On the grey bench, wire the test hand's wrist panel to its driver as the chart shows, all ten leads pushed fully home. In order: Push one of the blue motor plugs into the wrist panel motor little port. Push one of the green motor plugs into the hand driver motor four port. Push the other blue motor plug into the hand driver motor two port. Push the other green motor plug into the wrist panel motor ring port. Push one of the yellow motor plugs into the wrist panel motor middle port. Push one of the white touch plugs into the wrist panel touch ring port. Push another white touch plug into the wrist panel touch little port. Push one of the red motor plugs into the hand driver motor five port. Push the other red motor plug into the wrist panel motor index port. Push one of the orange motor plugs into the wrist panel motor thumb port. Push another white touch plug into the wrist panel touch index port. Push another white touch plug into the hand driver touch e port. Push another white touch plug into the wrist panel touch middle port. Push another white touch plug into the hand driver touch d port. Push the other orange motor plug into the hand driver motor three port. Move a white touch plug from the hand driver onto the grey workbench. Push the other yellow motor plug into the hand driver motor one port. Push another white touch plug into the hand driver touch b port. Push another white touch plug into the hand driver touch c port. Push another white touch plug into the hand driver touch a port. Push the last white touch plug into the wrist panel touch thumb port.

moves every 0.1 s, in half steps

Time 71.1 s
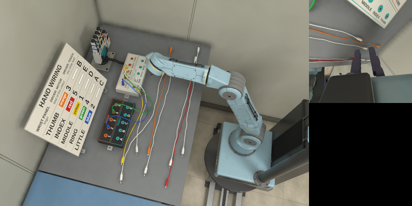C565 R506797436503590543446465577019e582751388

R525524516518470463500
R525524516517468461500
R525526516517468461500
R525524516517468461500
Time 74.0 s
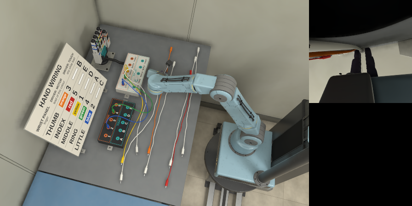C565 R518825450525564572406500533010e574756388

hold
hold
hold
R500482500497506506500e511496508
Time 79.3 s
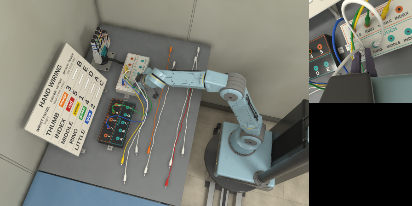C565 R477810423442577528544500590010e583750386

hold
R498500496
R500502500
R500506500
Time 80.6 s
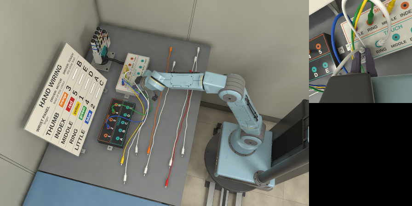C565 R477813422441576529544500590010e582751385

R497526499
R497520499
hold
hold
R499506498
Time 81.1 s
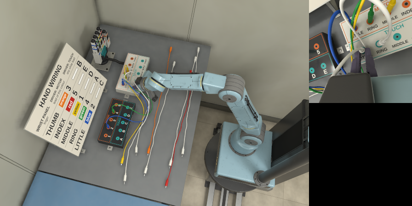C565 R477814422441575529544500590010e582751385

R499498498
R499496498
hold
hold
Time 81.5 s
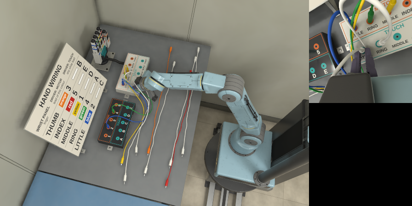C565 R476814422443577528544500590010e581751385

R501496497500498500510
R501496497500498500509
hold
hold
R500500500
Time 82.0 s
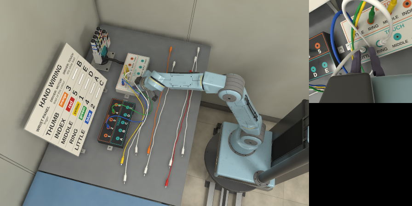C565 R476813422442577528544500590019e582751386

R498498496
R505486493
R517468489
R531448485495504498500
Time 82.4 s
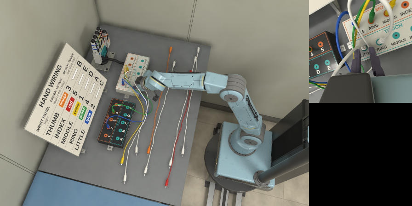C565 R478810420442577528544500590019e584749384

R538434481485510494500
R543428470476516490500
R545434445469522485500
R543452421463526482500
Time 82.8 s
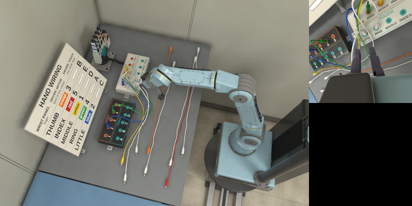C565 R486797415449583523552509585019e591745381

R535480405463526482500
R530496397463524482500
R530500392464524484500
R529502390463524482500
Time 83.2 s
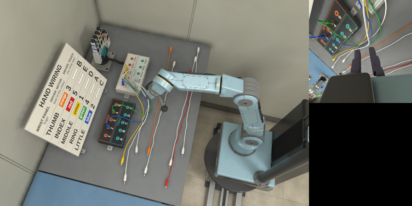C565 R494792392464593505571524566019e594744376

R530502390463524482500
R530502392463526482500
R531506391463526482500
R528512393463524482500
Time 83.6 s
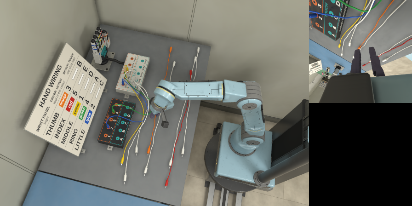C565 R500793368475595485585530543019e595743373

R528516393463524482500
R530520392461526483500
R530524397463526482500
R531526394461526483500
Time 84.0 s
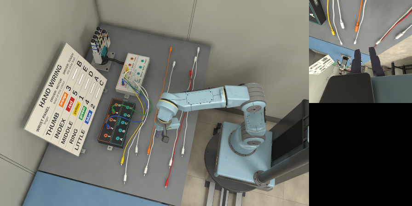C565 R506796348480592465594528521019e597742370

R530528392461526483500
R531526394461526483500
R528528398463526482500
R527532405463524482500
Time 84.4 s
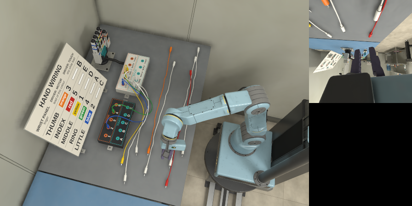C565 R512802325482581444598518495019e600741367

R523542421464524484500
R515548448467522486500e488504507
R507552476474518489500
R499540498485510494500
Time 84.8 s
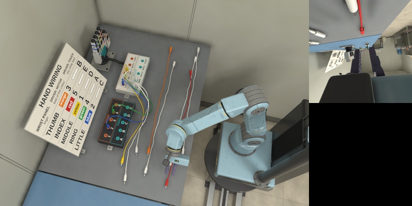C565 R516811311480567429597503476019e598742367

R498520501494504497500
R500504500
hold
hold
hold
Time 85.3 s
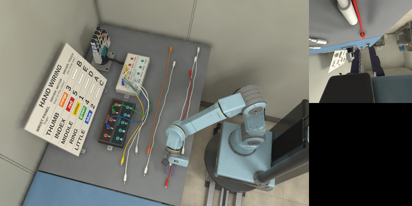C565 R516815311479564426596500472019e596743368

R498512488
R496524472
R495530466
R494528469
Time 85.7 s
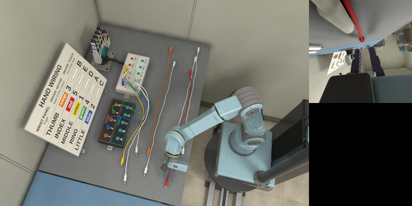C565 R515819305479564426596500472019e593744366

R495528478
R495524487
R499520494
R500520496
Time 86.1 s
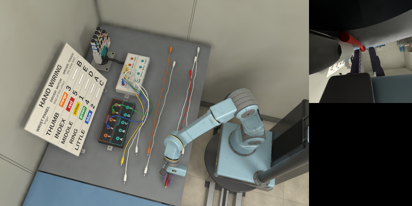C565 R514825302479564426596500472019e589746365

R500512500
hold
R500504500500502500481
hold
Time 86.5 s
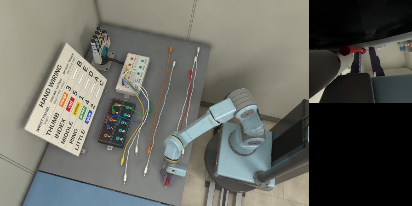C565 R514825302478564426596500472017e588746365

hold
hold
hold
hold
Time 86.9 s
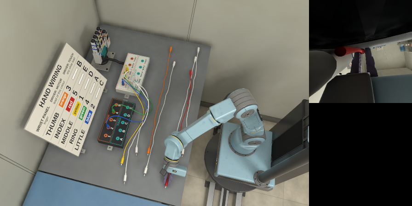C565 R515825302478564426596500472010e588746365

hold
hold
R498480501507494505500
R494454506514488508500
R484434525523482512500
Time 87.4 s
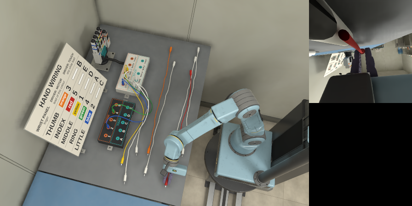C565 R514821303480567428597504476010e591745365

R468434550532478517500
R455440568533476518500
R449450576533474518500
R445454583533474518500
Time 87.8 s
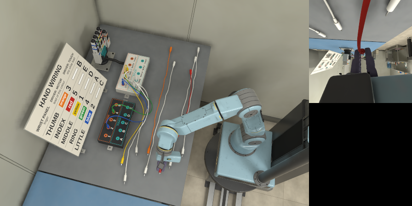C565 R505808316482580442598520497010e591745365

R448454579533476518500
R446454580533474518500
R446456580533474518500
R448458579533476518500
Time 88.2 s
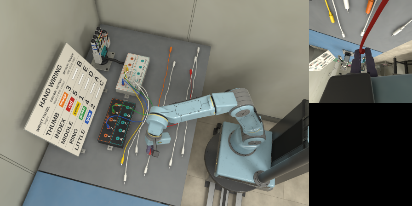C565 R494798333480589460593530522010e585748367

R446458580533474518500
R445466583533472518500
R445474583534474520500
R443482587535474522500
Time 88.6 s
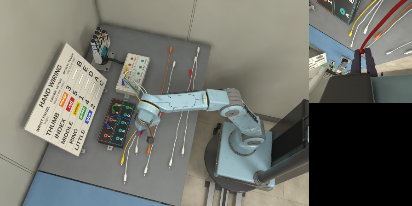C565 R484791349475594476583533545010e577752369

R441492587534472520500
R441500587536472519500
R441500587537472521500
R442500589537472521500
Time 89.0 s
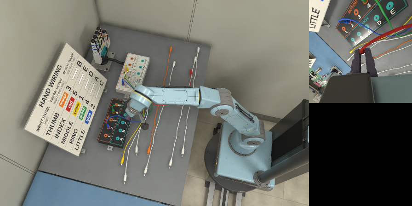C565 R472789368465593494566529570010e569758373

R442502589534472520500
R442502589535472522500
R445506583535474522500
R454530566531474519500
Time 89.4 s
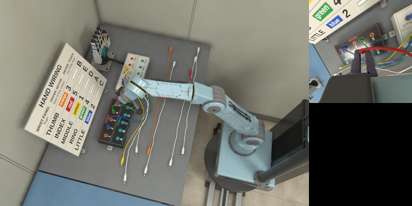C565 R458789390449585511543514589010e564762378

R468558545528476517500
R484574520522482515500
R496576505517488511500
R501562497510494506500
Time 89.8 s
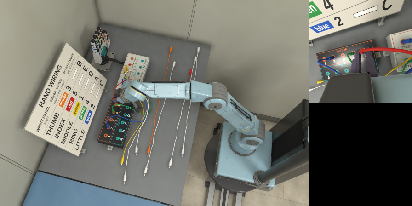C565 R454803397439577518529501596010e567760381

R500544496
R501522497500498500500
hold
R500502500
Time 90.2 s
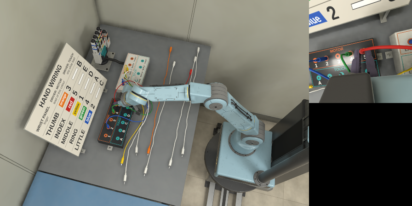C565 R454809396438577518527500596010e567760381

hold
hold
hold
R501504502
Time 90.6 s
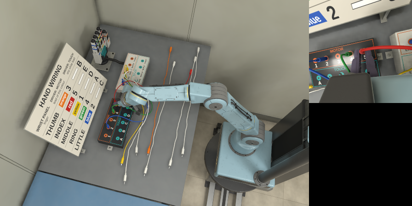C565 R454809396438577518527500596010e567760381

R503510501
R500512500
R500510500
R500512500
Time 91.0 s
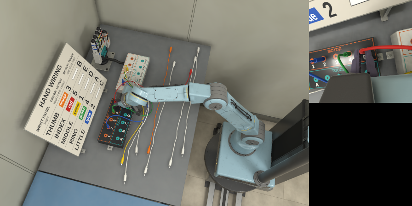C565 R454812396438577518527500596010e566761381

R500512500
R497518499
R497522499
R496526500
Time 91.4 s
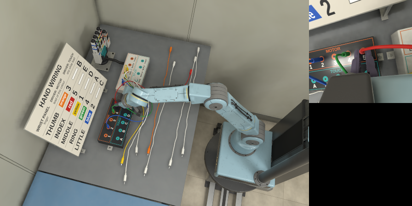C565 R454813396437576518527500596010e566760380

R496528500
R496528500
hold
hold
R497508499
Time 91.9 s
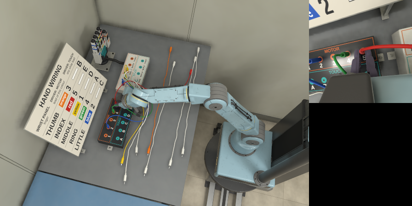C565 R454814396437576518527500596010e566761380

R499498498
R500496500
hold
hold
